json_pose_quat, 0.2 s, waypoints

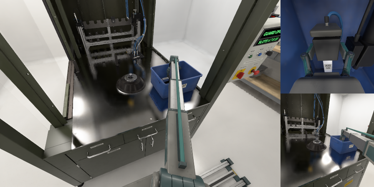R 891 -491 43, 0 0 -100, -100 -3 0, 72. Camera 33 143 801, 68 -24 -69, -33 -94 0
{"arm": {"position": [0.891, -0.491, 0.043], "rotation": [0.000, -0.717, 0.697, 0.000], "gripper": 0.072}}

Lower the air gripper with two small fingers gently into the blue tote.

{"arm": {"position": [0.891, -0.491, 0.048], "rotation": [0.000, -0.714, 0.700, -0.002]}}
